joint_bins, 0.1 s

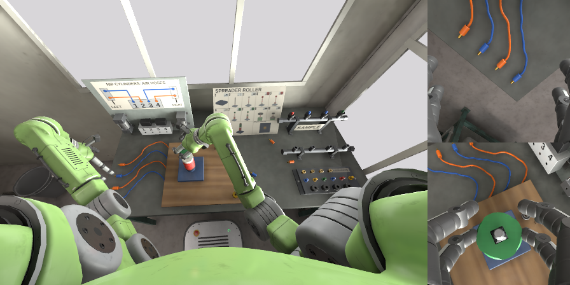R joints -29 -19 54 92 60 -114 100, 444 111 275, 26 58 -77, 91 -42 -1, 41, tips 19 -29 147, 18 29 146, -18 32 147, -18 -32 147. L joints 42 -12 76 51 122 151 118, 407 472 222, 4 -5 -100, -75 -66 0, 126, tips 18 74 147, 18 -74 147, -18 -74 147, -18 74 147. Torso joints 804. Base. Camera 102 -3 837, 53 -4 -85, -7 -100 0

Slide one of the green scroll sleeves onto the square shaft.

128 127 121 127 123 139 119 84 128 128 128 128 128 128 128 127 127 128 129 127 128 128 128 128 128 128 128 255 128 128 128 128 128 128 128 128 128 128 128 128 128 128 128 128
